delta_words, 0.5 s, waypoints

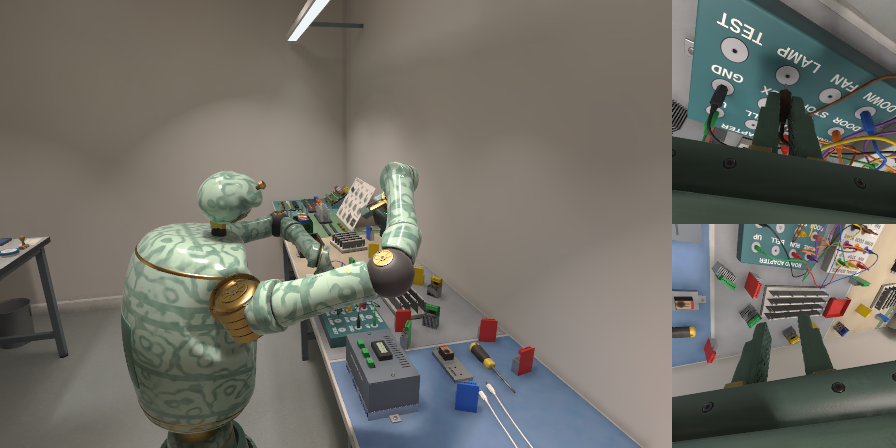R 143 344 1047, -3 86 52, -63 -42 65, 27. L 0 641 1187, 28 95 16, -48 0 88, 10. Base. Camera 730, 0 28 96, 100 1 0

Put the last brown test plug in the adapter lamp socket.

R right 1 L left 2 down 16 tipaway 0 close 10 B500500500
